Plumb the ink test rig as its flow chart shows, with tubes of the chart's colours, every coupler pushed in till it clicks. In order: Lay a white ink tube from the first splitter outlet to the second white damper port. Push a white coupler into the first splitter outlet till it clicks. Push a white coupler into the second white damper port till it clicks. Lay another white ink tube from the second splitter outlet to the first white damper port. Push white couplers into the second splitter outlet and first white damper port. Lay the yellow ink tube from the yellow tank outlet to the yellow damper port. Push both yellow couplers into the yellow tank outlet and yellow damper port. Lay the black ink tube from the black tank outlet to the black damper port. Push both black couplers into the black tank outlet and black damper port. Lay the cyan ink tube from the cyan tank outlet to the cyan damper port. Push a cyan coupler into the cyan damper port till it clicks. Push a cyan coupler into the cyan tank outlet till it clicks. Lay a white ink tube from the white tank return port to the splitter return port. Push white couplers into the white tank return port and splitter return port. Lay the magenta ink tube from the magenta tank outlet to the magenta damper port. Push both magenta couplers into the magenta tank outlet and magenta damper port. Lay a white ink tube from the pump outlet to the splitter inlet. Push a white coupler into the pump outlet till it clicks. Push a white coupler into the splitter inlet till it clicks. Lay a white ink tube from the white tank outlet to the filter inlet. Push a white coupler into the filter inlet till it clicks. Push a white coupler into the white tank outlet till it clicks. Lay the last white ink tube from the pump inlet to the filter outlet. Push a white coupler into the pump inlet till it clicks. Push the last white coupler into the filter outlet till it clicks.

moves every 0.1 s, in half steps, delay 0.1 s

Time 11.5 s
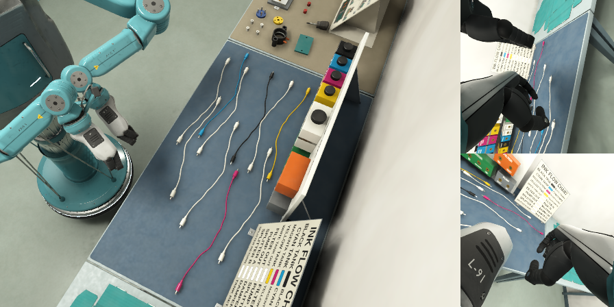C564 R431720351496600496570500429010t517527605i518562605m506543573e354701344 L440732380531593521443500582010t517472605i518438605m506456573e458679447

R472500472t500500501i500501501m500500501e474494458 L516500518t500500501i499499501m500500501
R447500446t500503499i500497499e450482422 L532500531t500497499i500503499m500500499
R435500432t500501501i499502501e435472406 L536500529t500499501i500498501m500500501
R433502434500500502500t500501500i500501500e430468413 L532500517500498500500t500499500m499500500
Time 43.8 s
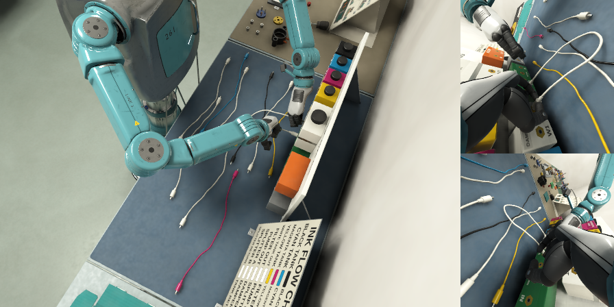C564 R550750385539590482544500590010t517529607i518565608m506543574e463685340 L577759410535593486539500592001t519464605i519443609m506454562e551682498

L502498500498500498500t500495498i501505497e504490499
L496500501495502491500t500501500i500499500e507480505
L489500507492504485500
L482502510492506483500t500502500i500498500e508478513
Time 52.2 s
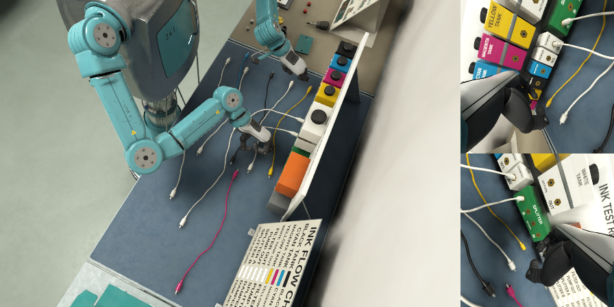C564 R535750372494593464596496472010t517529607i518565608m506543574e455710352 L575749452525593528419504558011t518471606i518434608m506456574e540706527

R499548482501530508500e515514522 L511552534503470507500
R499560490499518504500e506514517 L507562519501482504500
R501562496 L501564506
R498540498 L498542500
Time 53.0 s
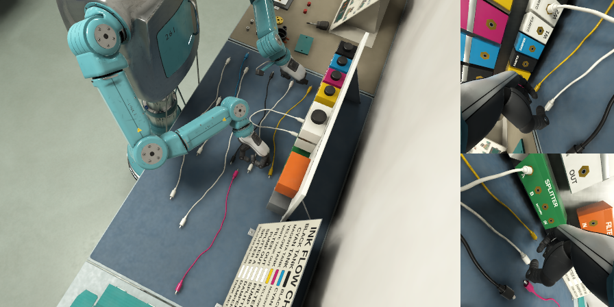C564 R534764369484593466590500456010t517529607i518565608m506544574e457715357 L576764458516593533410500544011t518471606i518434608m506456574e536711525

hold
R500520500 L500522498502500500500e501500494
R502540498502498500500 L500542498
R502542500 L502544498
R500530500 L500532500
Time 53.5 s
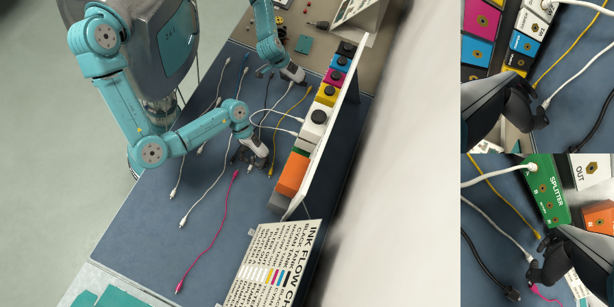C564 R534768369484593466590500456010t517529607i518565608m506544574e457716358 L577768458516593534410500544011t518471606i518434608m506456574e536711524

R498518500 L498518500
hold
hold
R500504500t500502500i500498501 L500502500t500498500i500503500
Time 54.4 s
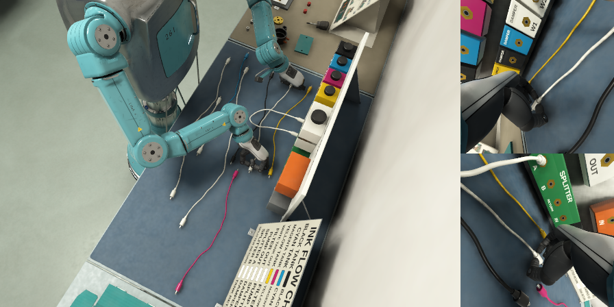C564 R534772369484593467590500457004t517533607i518560608m507543574e457717360 L577773458516593534410500544004t518467606i518439607m506456574e534713524

Rt501500499i501498499 Lt500503500i500500501
R498502500t502508495i502492495m500500498 L498500502t501495497i501506497m500500498
R494480501t502515491i503486491m500500497 L495478503t502487493i503512493m500500497
R489454507t502517490i503485490m500500497 L491454505t502482490i503516489m500500497
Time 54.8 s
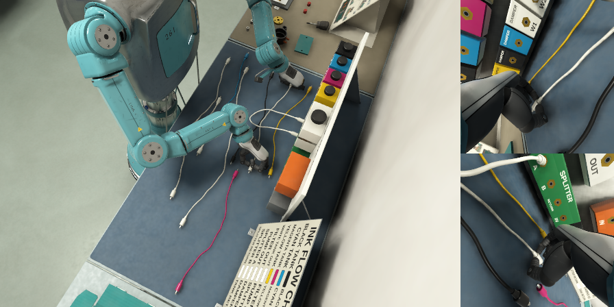C564 R534772369484593467590500457002t518534606i519558607m507544574e456717360 L577773458516593534410500544003t518467606i518442607m506457574e534713523

R465446517t501514493i502486492m500500497 L467446516t501488493i501512492m500500497
R437460529t501509496i502490495m500500497e470496482 L437458529t501491496i499510494m500500497
R416474539t500508497m500500497e458502484 L417474541t502493498i498509496m500500497
R407482545t501510495i501488493m500500497e453508489 L409482544t502491497i497510495m500500497
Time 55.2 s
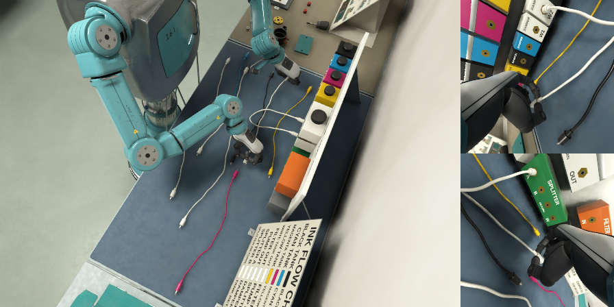C564 R527763373484593467590500457000t518536605i520557607m507544570e453716356 L570763461516593534410500544000t517464604i523443607m506456570e534711529

R409484546500496500500t501512494i501487492m500500497 L407484543500504500500t503489495i501513492m500500497
R419482543500488500500t502514492i501485490m500500497 L414482536500510500500t502487493i503514491m500500497e484498542
R449476533500478498500t502516491i502483489m500500497 L441476520500522498500t503485491i504516489m500500497e497488534
R481472522499470496500t503517490 L472472500498530498500t502483490i504517488m500500497e506480527
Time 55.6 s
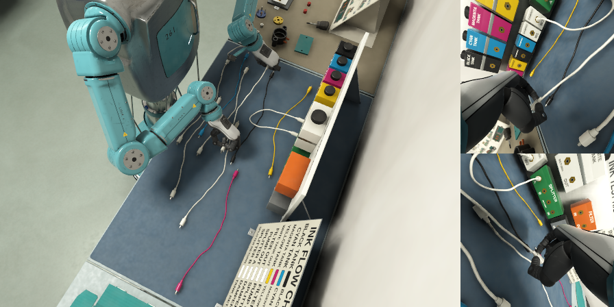C564 R508759382486593466592499461000t518536605i519557607m507544566e443717354 L551759470518593533412500547000t518465605i518443608m506456566e530712539

R507470511499464496500i503483488m500501498 L494470487498536498500m500499498e511474524
R515472506501464496500t502513493i502486491m500501498 L503472480498536498500t501487493i503514491m500499498e513470522
R518474505503464496500t501509496i501489494m500501498 L507472479498536500500t501491496i502510494m500499498
R521474505501462494500t501506497i501492495 L509474479498538500500t501494497i502508495
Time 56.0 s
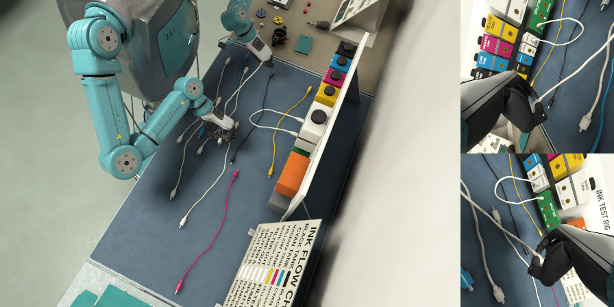C564 R508753385498593464599496484000t518536605i519557607m507545563e439712349 L548753468527593526426503567000t518464605i519443607m506456563e532707544

R523476505501462494500 L511478477496538497500
R525480506501464494500 L512480473496536497500
R530484504501464494500 L512484471496536497500
R534488505501464494500 L515488468496538497500
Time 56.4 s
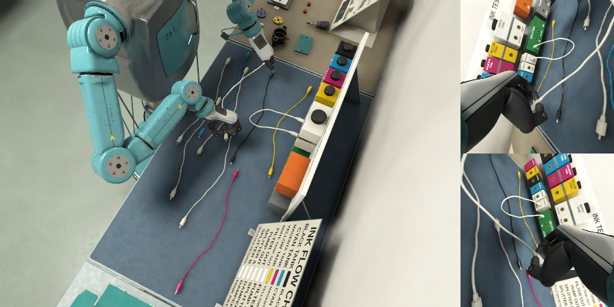C564 R513748387511593465599492511001t518535606i519557607m507545562e437706343 L550748463534593516447505585001t519465606i520443607m506455562e534701548

R535494507503464494500 L517494466496538497500
R539498508503462496500 L518498462498536500500
R544502506501462496500 L518502458498536500500
R545506508501464494500t501509496i502490494m500500501 L521504454496538497500
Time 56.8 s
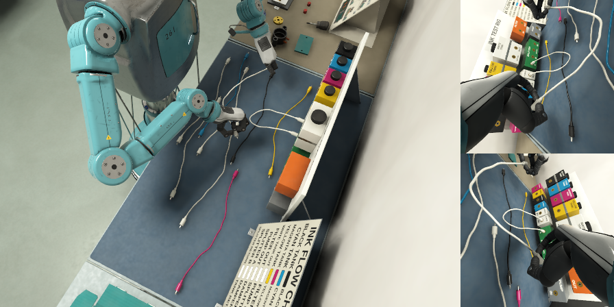C564 R521746388523593471592489537001t518535605i519557607m507545562e438700340 L553747455538592504472507596001t519465605i520443607m506455562e537696548

R547508511501464494500t500511495i502488493e525480491 L523508453496538497500
R549510509501462494500t500509496i501490494 L523512451496536497500t500493497m500500501
R553512508501462494500t500508497i500491494 L521514450496536499500t500492497i501509495e529478466
R553514510503464494500t502510496i501489493 L521512449496538499500i500508495
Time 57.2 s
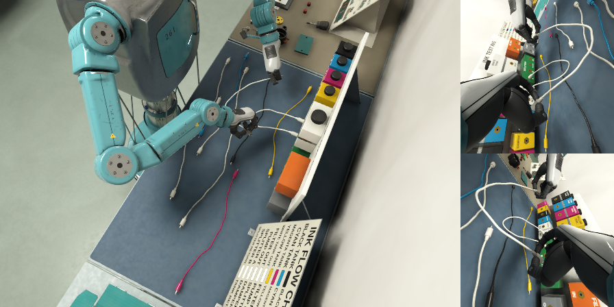C564 R532748390534592478578485561001t517535605i520557608m507545563e443696338 L558748445539592492499509600001t519465605i520443607m506455562e541694544

R553514512503464494500t502508497i502491494m500500499 L523512449496538497500t501491496i501510494
R551512509501464494500 L523514453496536497500i502509494
R542510504501472496500t502507497i497492495 L519512462498528500500t501493497i502508495
R528508500500484498500i500492495 L516510474498518500500t501491496i502509494
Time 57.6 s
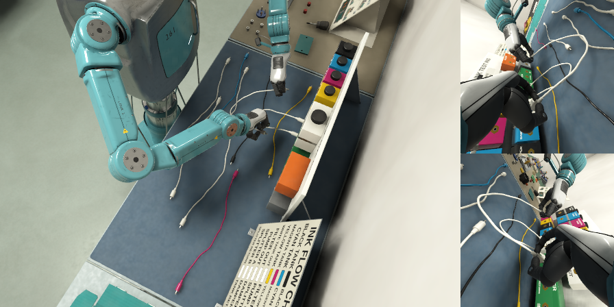C564 R543751393542590490558482579001t518535606i520557607m507545562e454690338 L563751433537591479526512596001t519465606i519443607m506455562e548687534

R520510503502488498500m500500501 L511510481500512500500
R520510503500488498500 L510508483500512500500t500493497i500508495
R522510501500486500500e545460510 L515508482500512500500
R525510497500488500500e540470514 L517512480498510498500
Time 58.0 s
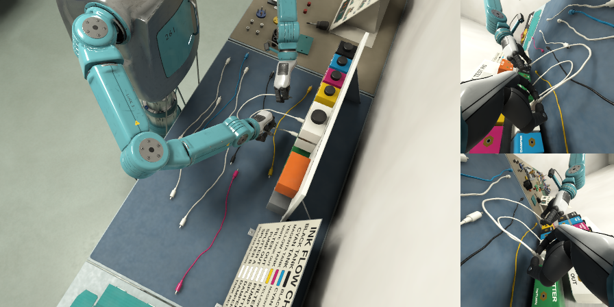C564 R549753393545589495549480585001t519534606i519557607m507545563e463683339 L566753428534590475536512592001t518465606i520443607m506455562e552682527

R542520488498492498500e521526521 L532524474498508498500e494530469
R555534480500494498500e509578536 L547536470500508500500
R552534477t500508496i502491494e509572538 L548532473t501492496
R543520480t500510495i502490493e516542531 L544518476t501489495i502510494
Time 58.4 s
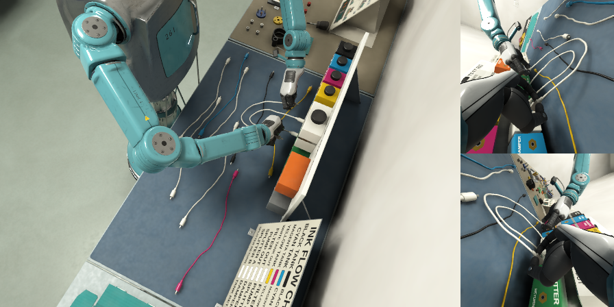C564 R557757391545589497543481588001t519534606i519557607m507545563e468688344 L573758423533590472542512590001t518465606i519443607m506455562e551687519

R526506490e512518518 L528506488t501490496
Rt500508497i502492495m500500499e505506507
R502500498t500507497 Lt500493497i502508495
hold
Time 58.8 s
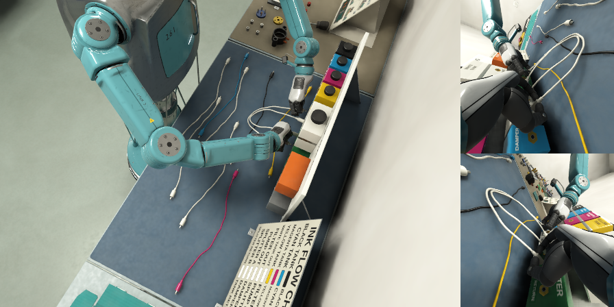C564 R563760388545589498543480588001t518535606i519557607m507545563e470693349 L579760420533590472543512589001t519465606i519443607m506455562e549691514

R500500500
hold
L500500500
hold
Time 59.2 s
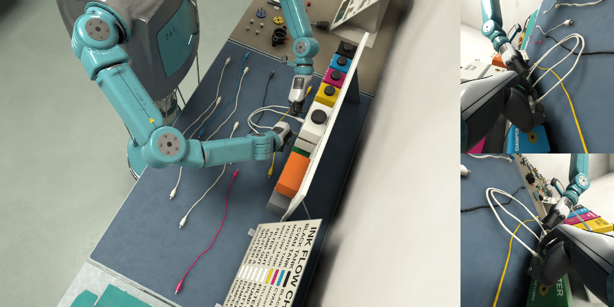C564 R563760388546589498543480588001t518534606i520557607m507545562e470693349 L579760420533590472543512589001t518465606i519443607m506455562e549691514

hold
R504500499 L502500498
R507500497 L507498497
R507500497 L509498495
R507500497 L507500497
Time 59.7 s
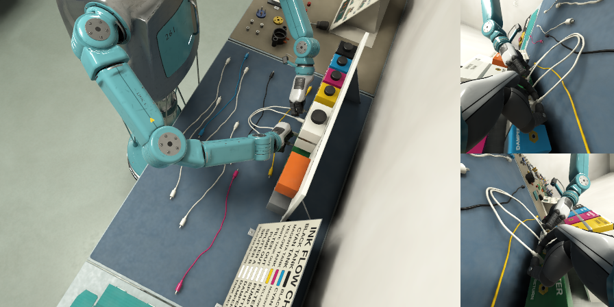C564 R564760388545589498543480588001t518534606i520557607m507545562e471694349 L580760420533590472543512589001t518465606i519443607m506455562e549691514

R507500497 L506500499
R507500497 L507500497
hold
Rt501509496i501490493m500500501
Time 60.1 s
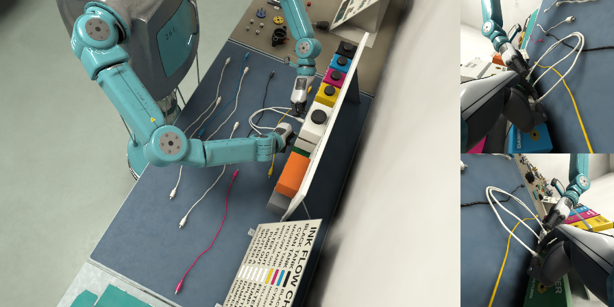C564 R565760388545589498542480588001t518534606i520557607m507545562e471694350 L580760419533590472543512589001t518465606i519443607m506455562e549692512

Rt501511495i501488492 Lt500491496i501510494
Rt501513494i502487491 Lt501489495i502511493
Rt502515493i503485490 Lt501487493i502513491
Rt501517491i500485489 Lt501488494i501512492
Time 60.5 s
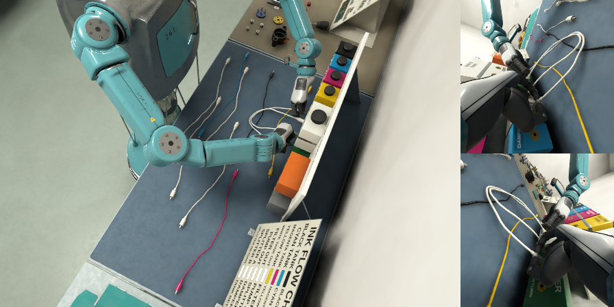C564 R565760387546589498543480588001t519534606i522556607m507545563e471694350 L581760419533590472543512590001t519465606i524444607m506455562e549692512

Rt502518491i502483488 L498500498t500486493i497512492
Lt501485492i501514490
R503498496 Lt502483491i504516489
hold
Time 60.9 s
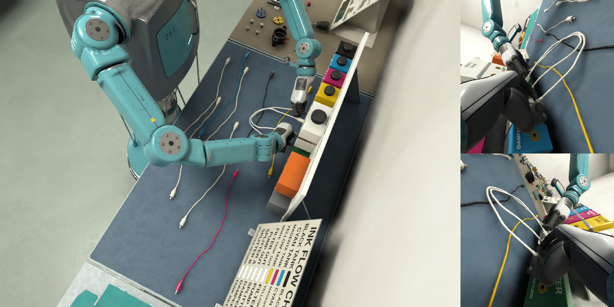C564 R565760388545589498542480588000t519535606i519556608m507545563e472694350 L580760419533590472543512589001t518465606i519443607m506455562e549692512

Li504517488
hold
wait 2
R507494491 L510494499
R512490486 L516492498
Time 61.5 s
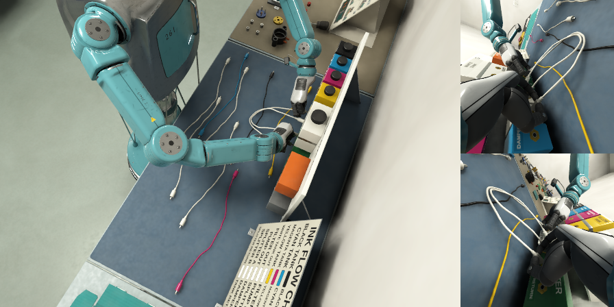C564 R565760388545589498542480588000t519535606i519556608m507545563e472694350 L580760419533590472543512589001t518465606i519443608m506455562e549692512

R517486482 L522488499
R519484478500502498500 L527488498
R517488478t500516491i505482486 L526488500
hold
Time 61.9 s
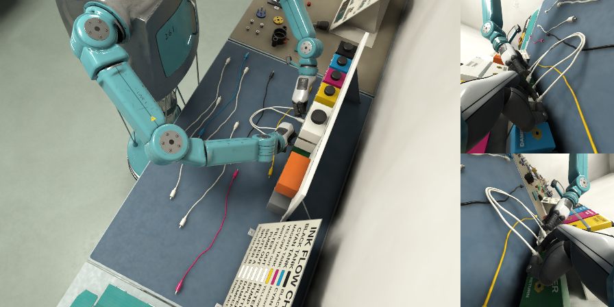C564 R566759387545589499542480589000t521536606i518557608m507545563e472694351 L582759419532590472544512589000t520464606i519443608m506455562e549692511

R508494487t499517489i504483487 L514492502
R501494492 L506494503
R501494494
L506494501498498500500
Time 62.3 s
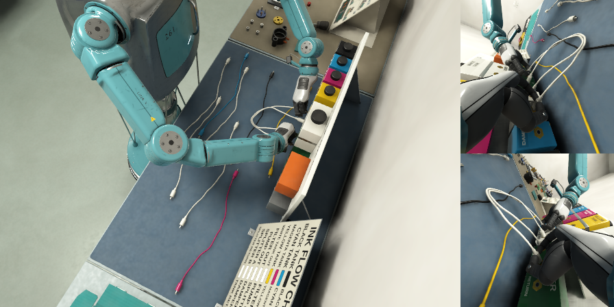C564 R566758387545589499542480589000t521536606i518558608m507545563e472694350 L582759419532590472544512589000t520464606i519443608m506455562e549692512

L506494501
hold
Lt499484491i504518486
hold
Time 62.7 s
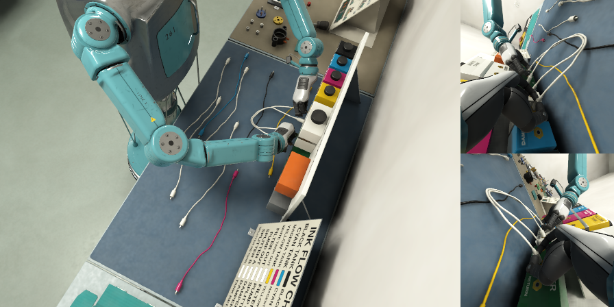C564 R566758387545589499542480588000t521536606i519558608m507545563e472694350 L582759419532590472543513589000t520464606i518443608m506455562e549692512

hold
R503498496t500509495i502490494 L504498499t500491496i502510494
R502500498t500501500i500499500 L503500496t501500500i500501500
R496502501497502493500t500499500i500501500 L496500499497498493500t500501500i499499500
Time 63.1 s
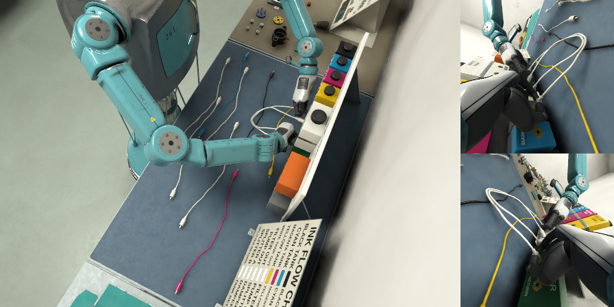C564 R566758387546589498542480588000t521536606i519558608m507545563e472694350 L582759419532590472543513589001t520465606i519443608m506455562e549692512

R487502504493502489500t500498500i500502500 L487502504493498489500t500501500i499498500
R483504508494504487500t500498500i500502499e484488482 L480504509494498487500t500502500i499498499
R480504509496502487500t500497501i499502499 L477502509493500489500i500497499e507484523
R487500506497502492500t500497500i499503500 L485500506495500491500t501504500i500497500e506488513
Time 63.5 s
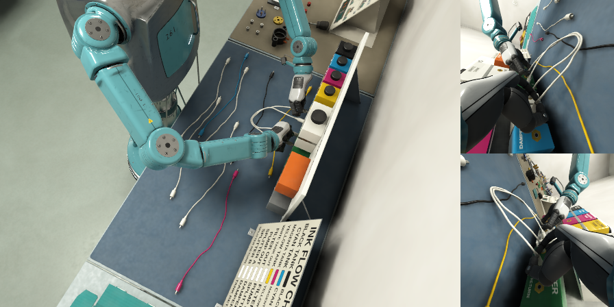C564 R564759388552585494543480588004t521533606i519560608m507545563e469693347 L579759420540586469543513589004t520467606i518440608m506455562e549691516

Rt499499500m500499504 Lt499501500i500497500m500501505e501496506
Rt498499500i500502500m500499506 L500500500500500500500m500501506
Rt497499500m500500506 Lt498500500m500500507
Rm500500506 Lm500500506
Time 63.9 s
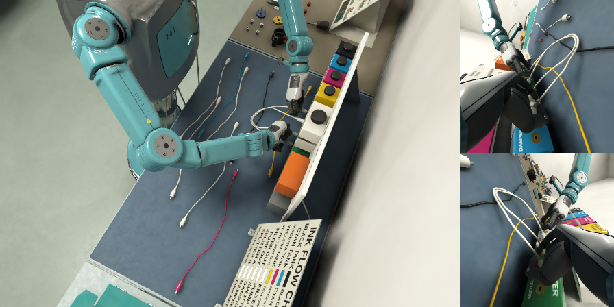C564 R563759388554584493543480588007t520532606i518563608m507544567e468691346 L578759420542585467543513589007t519469606i518437608m506456567e550690517

Rm500500505 Lm500500505
Rm500499504 Lm500500504
Lm500500502
R500500500t499503500i500497500 Lt499497500i500503500
Rt500505500i501495500 L502500500t499495500i500505500m500500501
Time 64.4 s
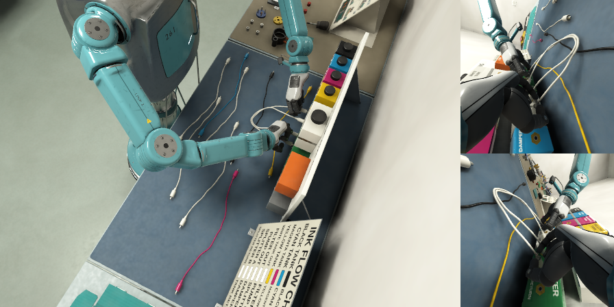C564 R563759388554584493543480588008t518531606i518564608m507543573e468691346 L578759420542585467543513589008t518469606i518437608m506456574e550690517

Ri501495500 L504498499i500505500
Ri500495500 Lt500497500i500505500
Ri500495500 Li500505500
Rt500501500i501495500 Lt500503500i500505500
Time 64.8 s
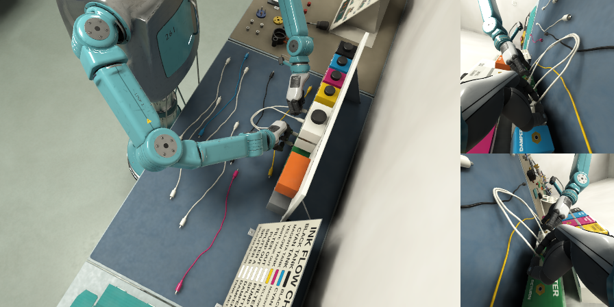C564 R563759388554584493543480588000t518535606i519558608m507543574e468692346 L578759420542585467543513589001t517465606i518442608m506456574e550690517

Ri500500499 Lt500502500i500501500
Rt500503497i501495496m500500499 Lt501496497i501505496m500500498
Rt501509494i502490493m500500497 Lt501489494i502510493m500500497
Rt502513492i503486491 Lt502485492i503513491m500500497
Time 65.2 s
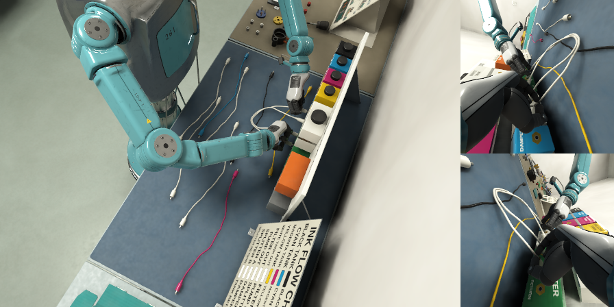C564 R563759388554584493543480588000t518536606i519556608m507543574e468692346 L578759420542585467543513589000t518466606i519445608m506456574e550690517

Rt502514492i503486491m500500497 Lt502487493m500500497
R500496500t501512494i501487493m500500497 L500498502t501489494i502511494m500500497
R502494498t501508496i502491495m500500497 L502496502t500493497i501507497m500500497
R509494493t500506498i501493497m500500497 L508496501m500500497
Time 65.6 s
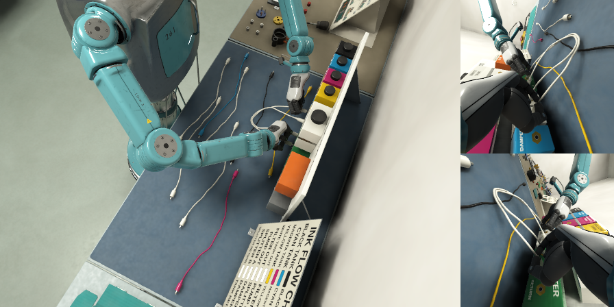C564 R563759388554584493543480588000t518536605i519554607m507543570e468692346 L579759420542585467543513589000t518464606i519446607m506456570e550690517

R514496490t500507497m500500497 L512498498m500500497
R516498488t500508496i499492496m500500497 L519498497t501492496i502508495m500500497
R518498484t500510495i501490494m500500497 L521498497t501490495i502509494m500500497
R519498482t500511494i502488493m500501498 L521498497t501489495i502511494m500500497
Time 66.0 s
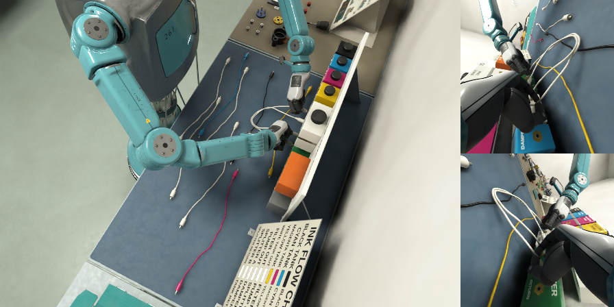C564 R563758388554584494542480588000t519536606i519554608m507543566e468693347 L579758420541585467544513589000t518464606i519446608m506456566e549691517

Rt499513493i500487492m500501498 Lt500487494i501512493m500499498
R515496492t499514493 L519498497t501486493i502513492
Rt500515492i500486491m500501499 Lt501485492i502515491m500499499
hold
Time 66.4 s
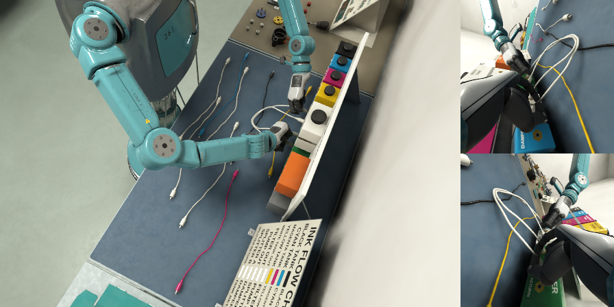C564 R564758387553584494542480588000t519537605i521554608m507544563e468693347 L579759420541585467544513589000t519464606i520446608m506455563e549691517

Ri502485490
hold
hold
R521494481 L523496495
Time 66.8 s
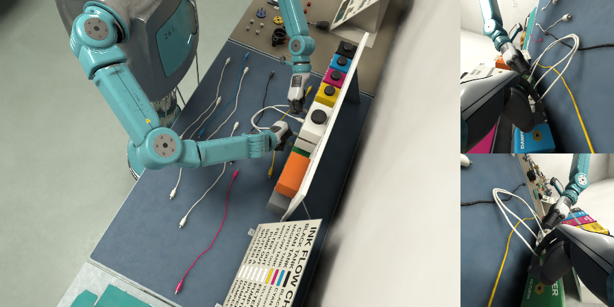C564 R564759388553584494542480589000t519536605i519554608m507545563e469693347 L579759420541585467544513589000t519464606i519446608m506455563e549691517

R525492479 L527496494
R530490476 L531494494
R532492472 L531496494
hold
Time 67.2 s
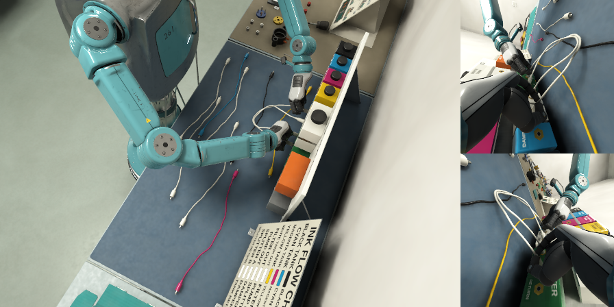C564 R565758387553584494542480589000t519537605i519554608m507545563e469694348 L580758420541585467544513589000t519464606i519446608m506455563e549692516

hold
R519494482 L521498497
R512496488498504498500 L516498498
R510496489 L514498500
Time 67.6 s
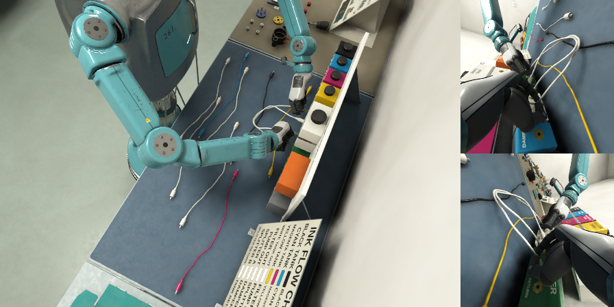C564 R565758387554584494541480589000t519536605i519554607m507545563e469694348 L580758420541585467544513589000t519464606i519446608m506455563e549692516

hold
hold
hold
hold
R507498493 L510500499
